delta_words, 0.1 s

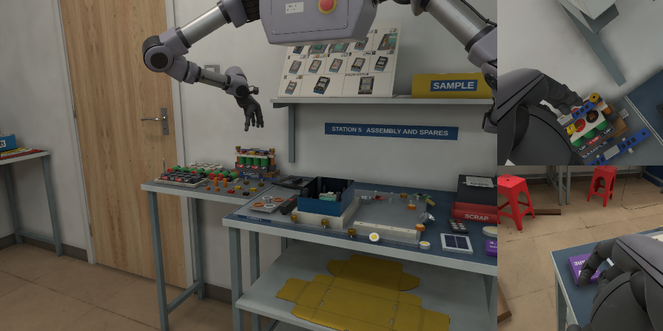R 726 338 927, 26 89 -38, -92 11 -37, 26, tips 15 18 109, 23 75 110, 5 44 74, -11 40 66, -27 38 59. L 13 203 1522, 0 100 0, -48 0 -88, 96, tips 15 12 123, 26 -105 124, 5 -106 125, -16 -106 122, -40 -102 103. Base. Camera 451, -1 23 97, 100 3 0

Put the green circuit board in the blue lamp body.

R left 22 down 7 away 19 tipnear 1 cw 10 open 1t500500500i500500500m500500500r500500500l500500500 L away 1t500500500 B500500500
